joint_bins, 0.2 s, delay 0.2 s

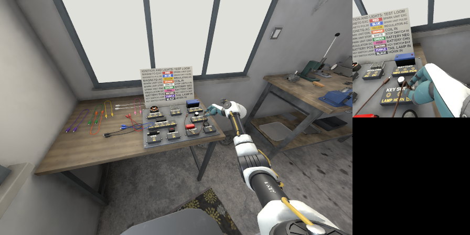R joints 40 31 65 60 -60 17, 651 -375 64, 25 65 -72, 94 -33 2, 0, tips 17 37 124, 16 57 125, 7 45 63, -10 43 56, -22 42 51. Torso joints 306. Base. Camera 98 -10 594, 72 -20 -67, -25 -97 2

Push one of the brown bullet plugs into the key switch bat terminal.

128 128 128 128 128 128 0 128 128 128 128 128 128 128 128 128 128 128 128 128 128 128 128 128 128 128
